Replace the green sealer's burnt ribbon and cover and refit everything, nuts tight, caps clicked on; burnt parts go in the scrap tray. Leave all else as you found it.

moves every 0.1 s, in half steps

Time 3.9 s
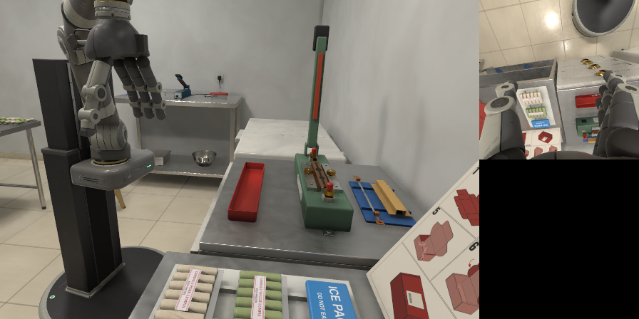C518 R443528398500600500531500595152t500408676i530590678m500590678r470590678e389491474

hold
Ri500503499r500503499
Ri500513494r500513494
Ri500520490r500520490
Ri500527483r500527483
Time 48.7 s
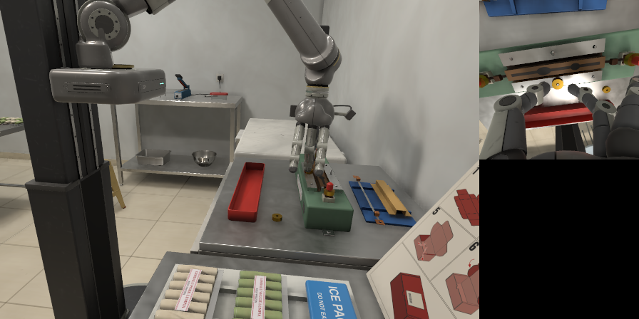C518 R551565444498600495463495407033t500471676i530625657m500527678r470625657e491427483

R502500499500544500500
hold
hold
hold
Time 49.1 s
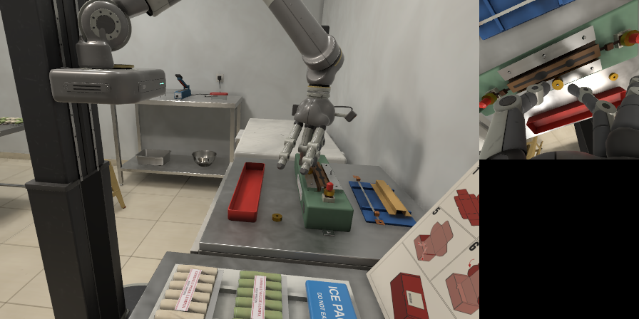C518 R551565444497600496446495416033t500471676i530625657m500527678r470625657e491429485

R500508500
R500516500t500504500m500496500
R500514500t500505500m500495500
R500506500t500505500m500495500
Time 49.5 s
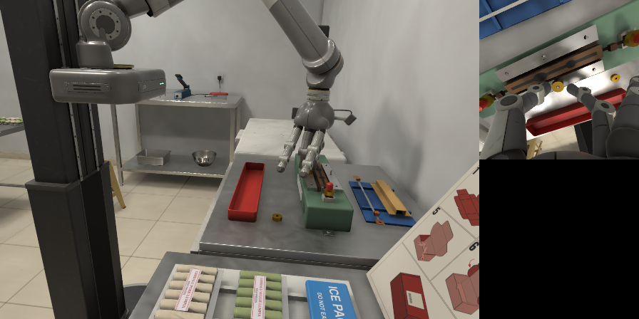C518 R551567444497600496446494416029t500472676i530625657m500525678r470625657e492430485

Rt500505500m500495500
Rt500501500m500495500
Rt500499500m500495500
Rm500499500
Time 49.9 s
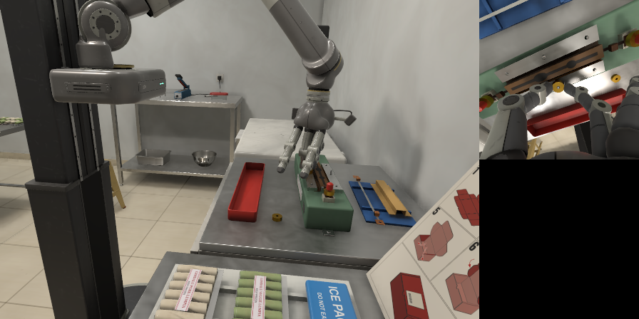C518 R551568445497600496446495416020t500475676i530625657m500519678r470625657e492431485

R499500498499496498500t500515495i500498502m500481492r500497503
R500502500500468500500t500529488i500494505m500462479r500493506
R498500501500436500500t500538480i500493506m500451466r500493506
R497502499500424500500t500534482i500492506m500455470r500492506
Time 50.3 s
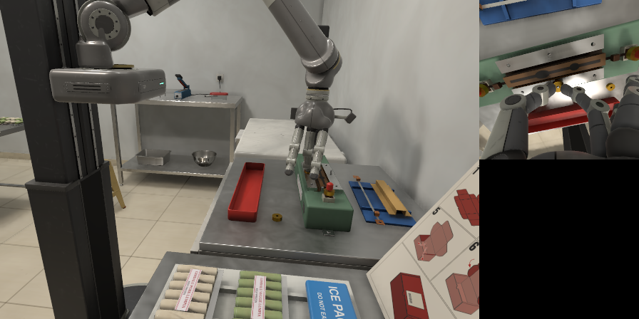C518 R551567444499600495468494405002t500486672i530620661m500511675r470619662e491428482

R498508501501422502500t500525487i500492506r500492506
R498508501501420502500t500525486i500492506m500457471r500492506
R498508501500426500500t500526486i500492505m500456470r500492505
R496508502500454500500t500527485i500492505m500456469r500492505
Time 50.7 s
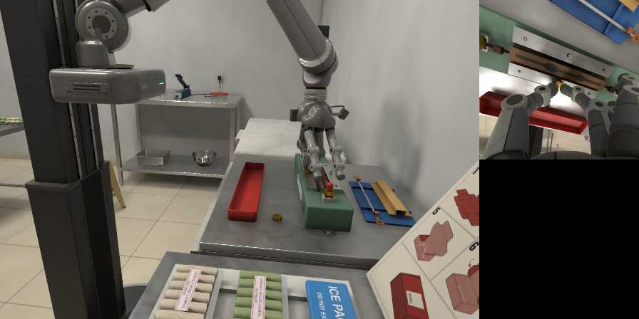C518 R552567444502600495526495404002t500486672i530610668m500511676r470610669e490424474

Ri500492505m500455468r500493504
R496508502i500492505r500493504
hold
Ri500497501m500456469r500496502
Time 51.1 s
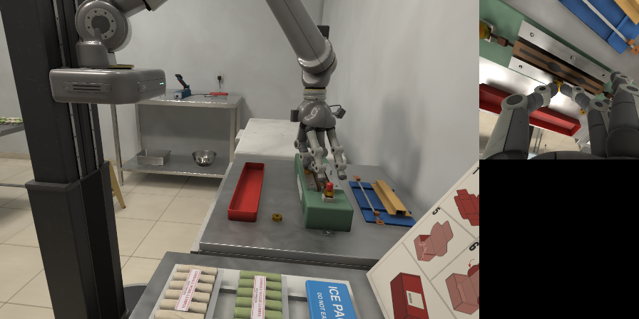C518 R552567444502600495532494406002t500486672i530601674m500511676r470601674e490423473

Rt500518491i500506496m500467480r500504497
Rt500500499i500518489m500493496r500515490
Rt500487503i500522485m500513502r500519488
Rt500484504i500517487m500516503r500519487
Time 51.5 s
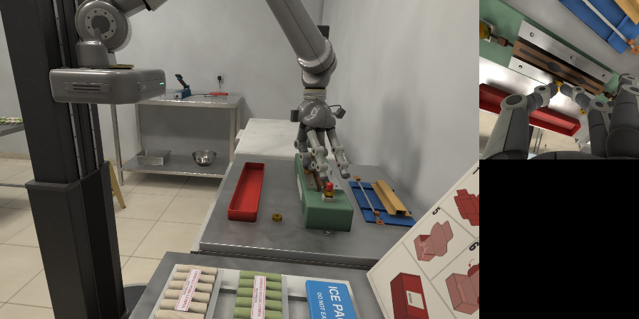C518 R552567444502600495532495406003t500486672i530616664m500512675r470613666e490423473

Rt500481505m500519504r500511491
Rt500481505m500508501
Rt500486503m500501500r500504496
R500498500t500498501r500503497
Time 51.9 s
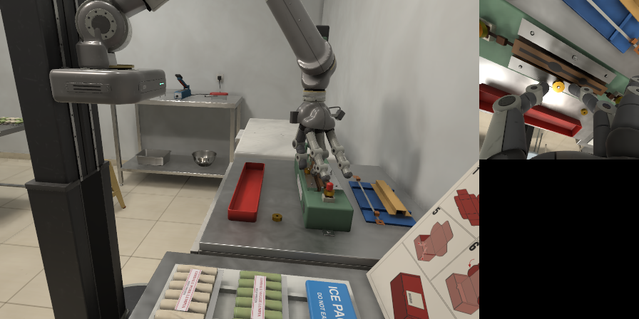C518 R551568445502600495532495406037t500468676i530624657m500528678r470621660e490424473

R500490500t500502500
R500482500500504500500t500505499
R500488500500532500500r500503497
R500496500500564500500
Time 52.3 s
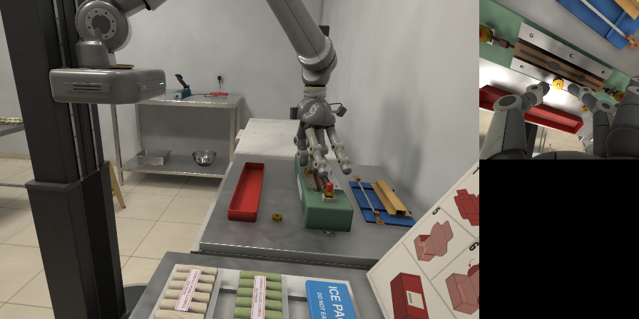C518 R551565444501600495522495403033t500470676i530625657m500527678r470620661e489423474

R500500500500578500500r500503497
R500500500500578500500r500503497
R500500500500578500500r500503497
R500500500500572500500r500506494
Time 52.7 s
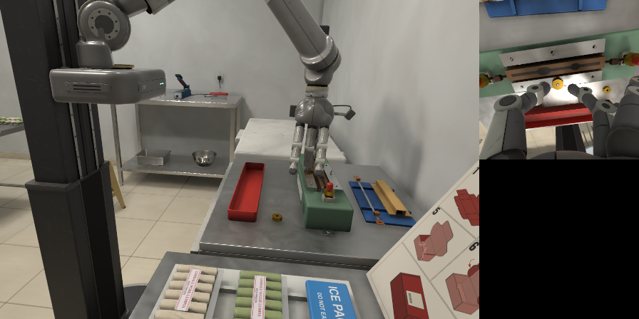C518 R551565444498600495463495407033t500471676i530625657m500527678r470618663e491427483

R502500499500544500500
hold
hold
hold
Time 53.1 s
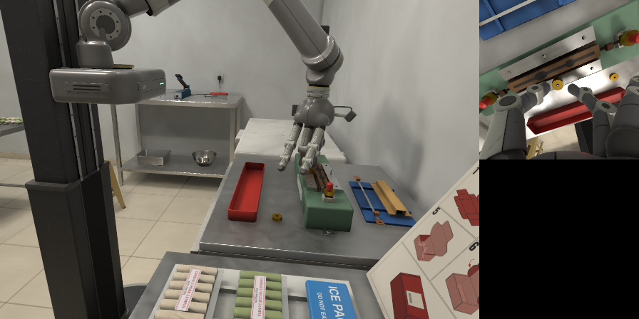C518 R551565444497600496445495416033t500471676i530625657m500527678r470619662e491429485

R501510502500492500500
R502520504500486500500t500504500m500496500
R501518502t500505500m500495500
Rm500495500
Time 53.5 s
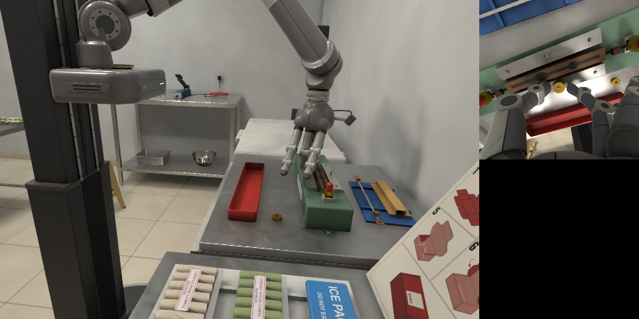C518 R552568445498600496451495413027t500474676i530625657m500524678r470619662e492430484

R500504500t500504500m500495500
R500504500t500504500m500495500
Rt500504501m500499500
Rt500504500
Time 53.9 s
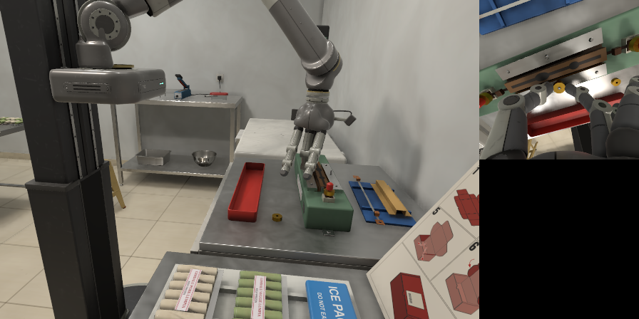C518 R552568445498600496451495413021t500477676i530625657m500521679r470619662e492430484

Rt500507498i500499500m500486495r500505495
Rt500520491i500496503m500465483r500502498
R499504498498486501500t500532483i500493506m500449468r500498501
R499502498498448501500t500534481i500492506m500447465r500495504
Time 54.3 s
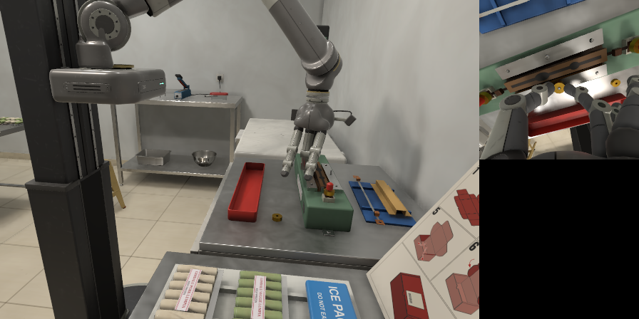C518 R552568445498600496452495412016t500479675i530622659m500519678r470617663e492430484

R499502498498412501500t500534481i500492506m500447465r500495503
R499502498500398500500i500492506r500497502
R499502498500410500500i500492505r500498501
R499502498500448500500i500492505
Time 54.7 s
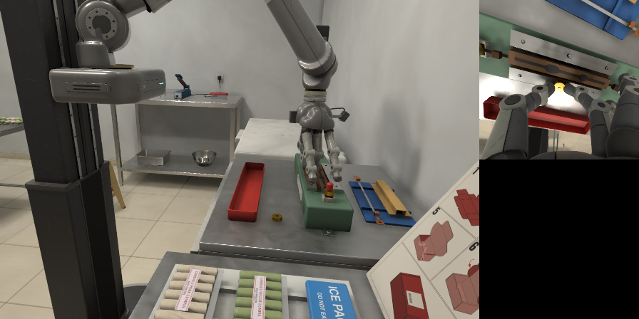C518 R551568445501600495513495401015t500480675i530612667m500519677r470607671e491425475

Ri500492505
Ri500492505
Ri500492504r500504497
R502502499t500523490i500497502m500463481r500503498
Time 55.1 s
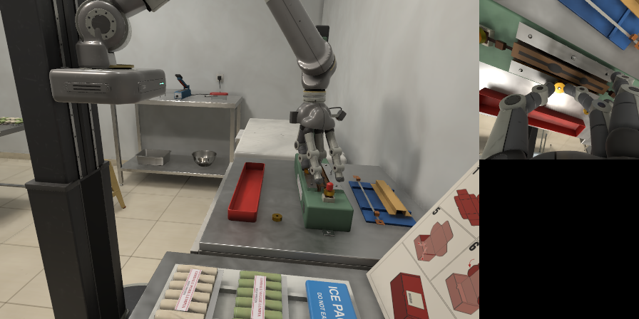C518 R551568445502600495527495404015t500480675i530600674m500519677r470603673e491424474

R502498499t500506498i500503498m500490497r500501499
R501492497t500499500i500505497m500501500r500501499
R502488499t500498500m500502500
R500486500500512500500t500497499m500503499
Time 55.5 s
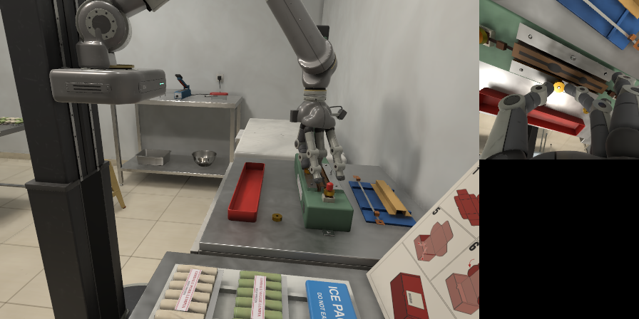C518 R552567445502600495527495404019t500478675i530603672m500520678r470598676e490424474

R497492499500552500500t500495500i500504498m500506500r500508495
R496498502500588500500t500493500i500512493m500507500r500511494
R496500502500600500500t500494501i500514490r500517489
R496500502500602500500i500512490m500503500r500520486
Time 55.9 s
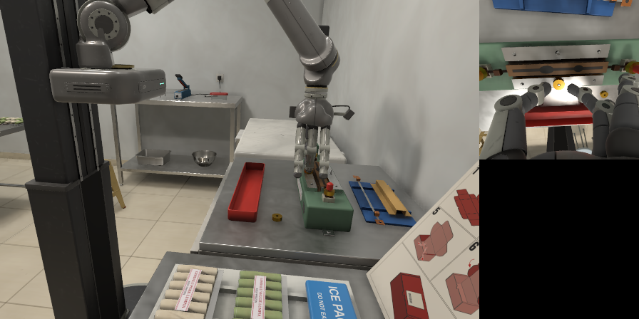C518 R551566445499600495481495402030t500473675i530613667m500526678r470604673e490427482

R496500500500602500500i500509493
R497502499500602500500t500498500i500507495m500501500r500509493
R497502499500602500500r500506494
R497500499500602500500t500499500i500501499
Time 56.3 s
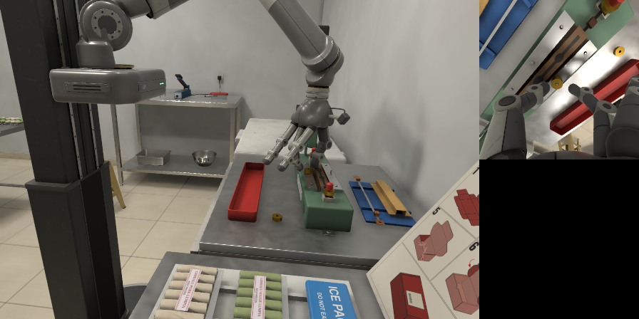C518 R550566445496600498411495454035t500470676i530624658m500528678r470621660e492433491

R496500500500600500500r500504496
R496500500500588500500r500505496
R497500499500548500500
R496502505500514500500
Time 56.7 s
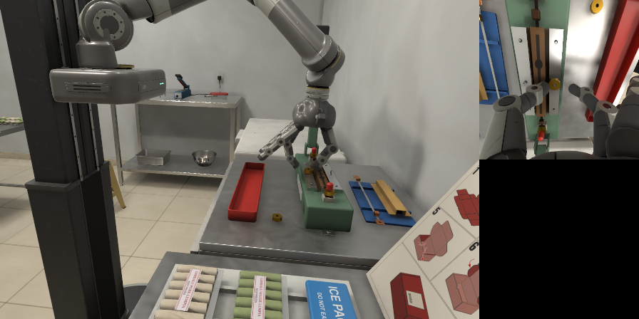C518 R549566445495600501401495513035t500470676i530624657m500528678r470623658e492438497

R491502521
R481502533
R467506527
R458508507
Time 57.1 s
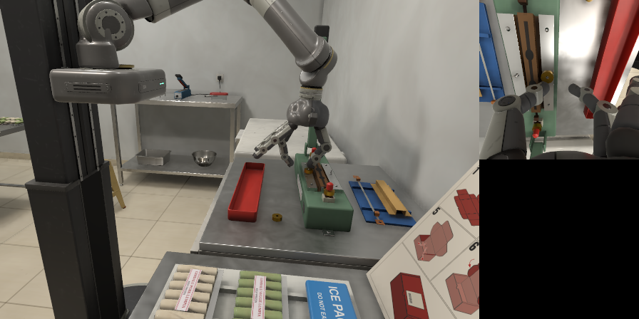C518 R545566451495600501401495513036t500469676i530625657m500528678r470625657e489436500

R463506481
R471504463
R489504445
R515500444
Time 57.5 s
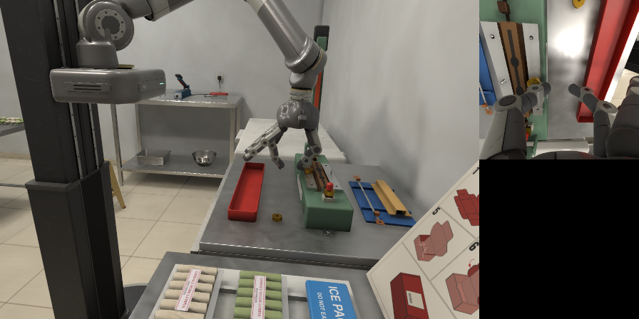C518 R539567447496600501401496512033t500472675i530625657m500528678r470625657e489434498

R537496467t500496502
R546492493t500493502
R544492519t500492502
R530498538500498500500t500492502
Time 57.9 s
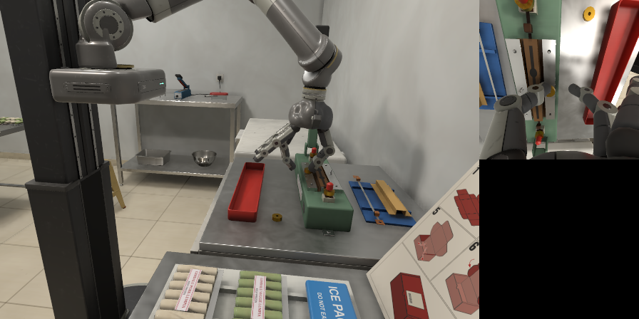C518 R547566442495600501401495513034t500471675i530625657m500528678r470625657e492437495

R506502545t500494502
R485504540t500497501
R468506522t500501500
R461506503t500503499
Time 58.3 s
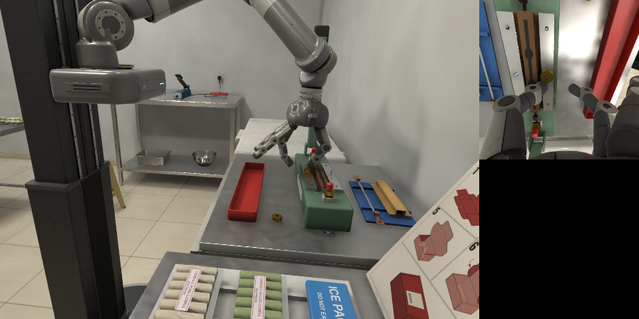C518 R545567451495600500401495512040t500465677i530625657m500528678r470625657e489436500

R462504480t500504499
R470504461
R491504446t500504499
R515502444
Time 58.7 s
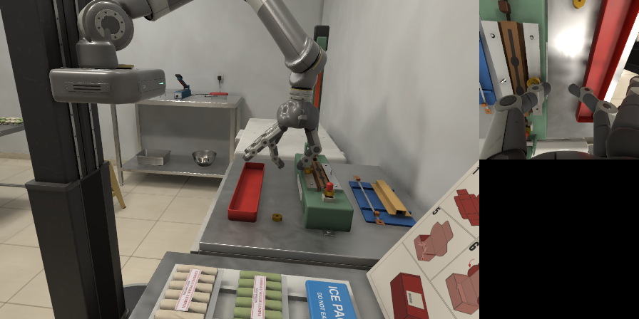C518 R539567448495600501401495511033t500472675i530625657m500528678r470625657e489434498

R537496467t500496501
R546492493
R544492519t500492502
R530498538t500491502
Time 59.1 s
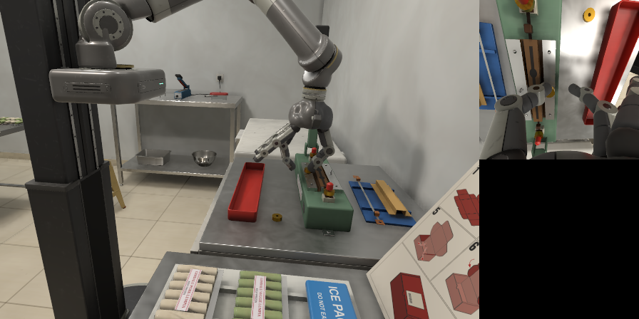C518 R547566442495600501401495513032t500473675i530625657m500528678r470625657e492437495

R508502548t500492502
R486506542
R467506522e484494525
R460506501t500501500e487490514
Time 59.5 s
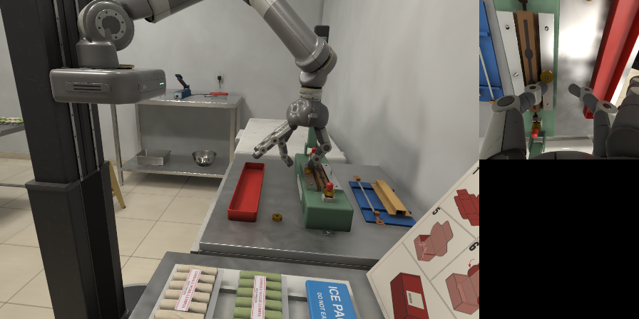C518 R545566451495600501401495512041t500464677i530625657m500528678r470625657e489437501

R462506480t500504499e495488496
R472504461t500506499e506492481
R492502443t500505499
R517500443
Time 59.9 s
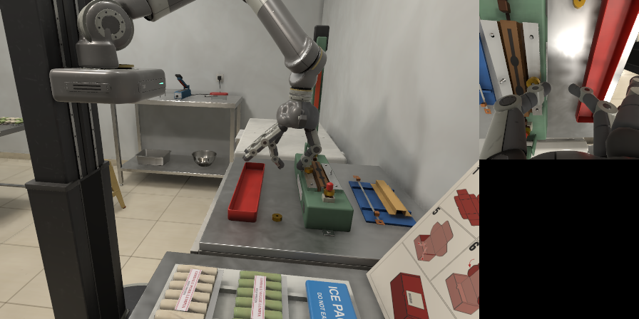C518 R539567446495600501401495511031t500474675i530625657m500528678r470625657e489435499

R537496467t500496501
R543494488t500494502
R530494500t500492502
Rt500490502
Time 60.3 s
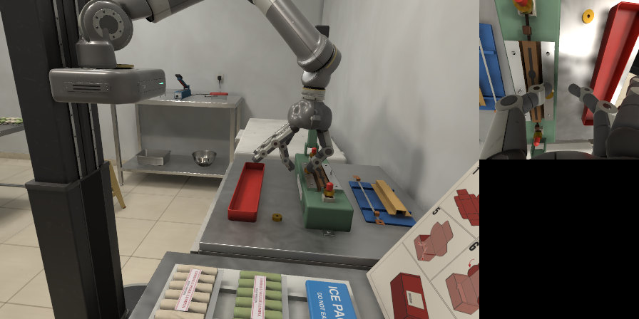C518 R546566441495600501401495513031t500474675i530625657m500528678r470625657e492438495

R504500503t500491502
Rt500492502
hold
R508502507
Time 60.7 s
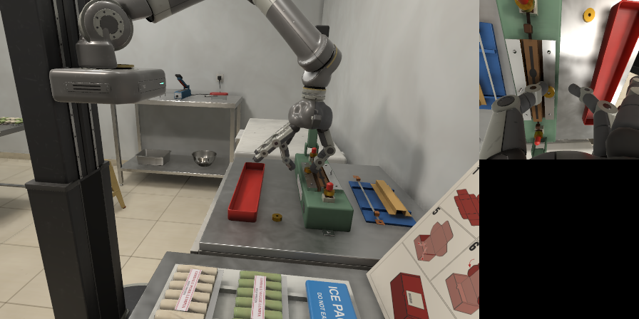C518 R546566441495600501401495513038t500467676i530625657m500528678r470625657e492437496

R519500522
R516500534t500501500
R498500539t500502500
R480502535t500504499
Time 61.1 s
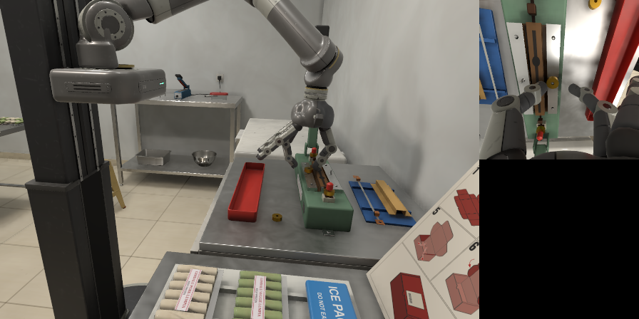C518 R549566447495600501401495512040t500465677i530625657m500528678r470625657e491438499

R465506519t500504499
R461508498t500504499
R463506477t500505499
R473504458
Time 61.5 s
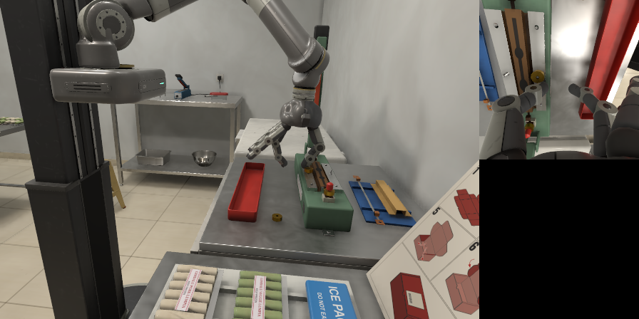C518 R541567451496600501401496511036t500469676i530625657m500528678r470625657e488435501

R495502444t500502500
R520500453
R539496475t500496501
R546494500t500494502
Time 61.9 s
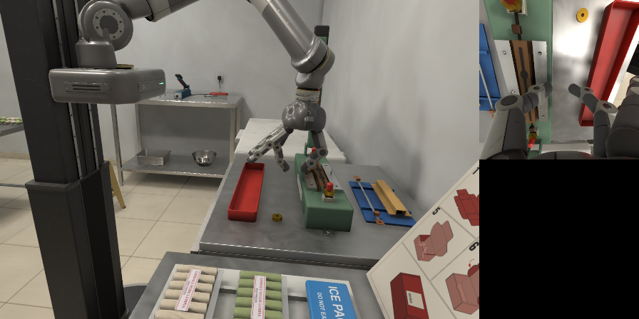C518 R542567441495600501401495512030t500475674i530625657m500528678r470625657e492437496

R541494526t500493502
R525498541t500493502
R502504546t500495501
R481506537
